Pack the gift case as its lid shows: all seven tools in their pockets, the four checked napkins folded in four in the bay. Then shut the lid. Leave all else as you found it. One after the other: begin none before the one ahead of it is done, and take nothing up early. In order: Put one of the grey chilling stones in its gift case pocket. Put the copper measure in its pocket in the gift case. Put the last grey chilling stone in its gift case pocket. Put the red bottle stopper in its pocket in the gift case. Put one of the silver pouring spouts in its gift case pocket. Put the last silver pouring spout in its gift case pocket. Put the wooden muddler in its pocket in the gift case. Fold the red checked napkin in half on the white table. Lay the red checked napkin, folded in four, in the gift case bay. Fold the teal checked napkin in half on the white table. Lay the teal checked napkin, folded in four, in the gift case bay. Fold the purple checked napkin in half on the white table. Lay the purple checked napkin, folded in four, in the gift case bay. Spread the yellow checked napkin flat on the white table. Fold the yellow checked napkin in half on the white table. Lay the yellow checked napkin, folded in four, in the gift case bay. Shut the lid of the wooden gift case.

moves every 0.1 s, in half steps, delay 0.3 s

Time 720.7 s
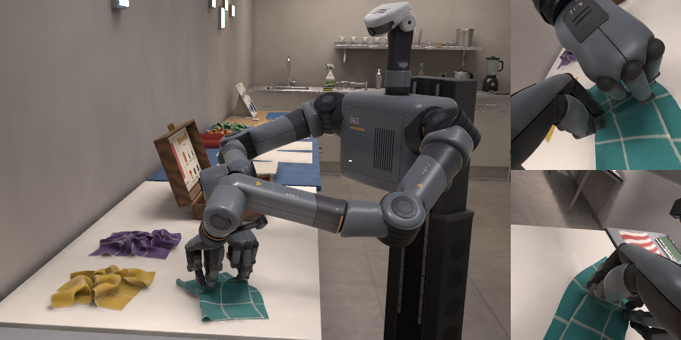C512 R493626569500600500552500415000t516542624i524549625m506550625r486543556e488572676 L475625555500600500552500414000t517464624i524448625m506448625r486458556e573583539

R502518500 L500524500
R500514500 L500520500
R500508500 L500514500
L500506500
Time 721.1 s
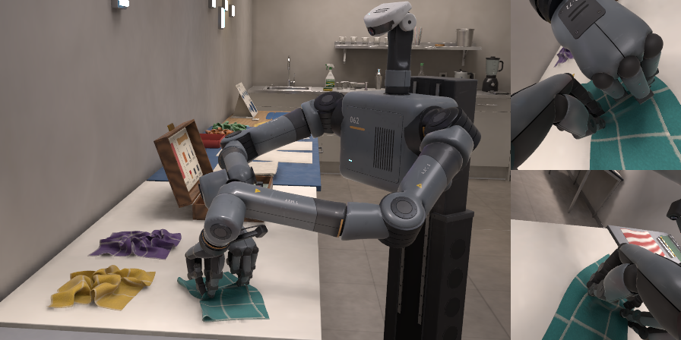C512 R493629569500600500552500415000t516542624i524549625m506550625r486543556e488572675 L475630555500600500552500414000t517464624i524448625m506448625r486458556e574583539

hold
hold
Rt503524490i499488495m500490494r500500501 Lt503477491i499512495m500510494r500500501
Rt501505497i501506501m500504498r500498504 Lt501495497i501494500m500495498r500501505
Rt501484500i502519501m500519500r500499505 Lt500515500i502479500m500481500r500503507
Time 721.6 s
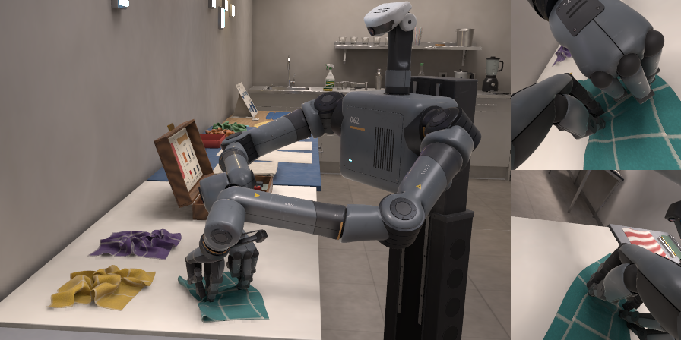C512 R493631569500600500552500415000t516542624i524549625m506550625r486543556e489573675 L475632555500600500552500414000t517464624i524448625m506448625r486458556e573584540

Rt501477500i502522500m500524500r500497507 Lt500524500i502475499m500476500r500501506
Rt500475500m500522500r500498507 Lt499525501i502476499m500479501r500500506
Rt500486500i501511499m500511500r500499505 Lt500513500i502482498m500487500r500500504
Lt500504500i501494499m500494500
Li500501500
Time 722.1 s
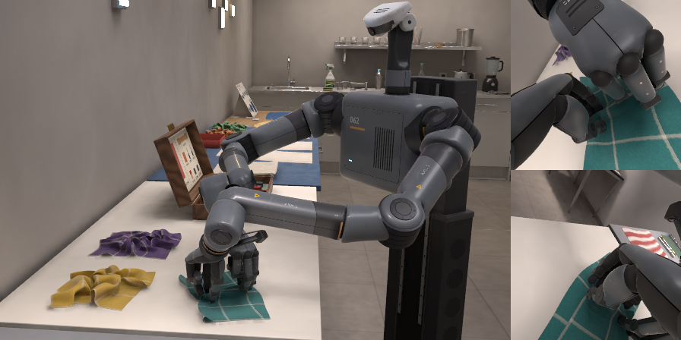C512 R493631569500600500552500415017t517531624i525565626m506566625r487541562e489573675 L475632555500600500552500414026t517474623i525431625m506432624r487460563e574584540

hold
Li500503501
hold
hold
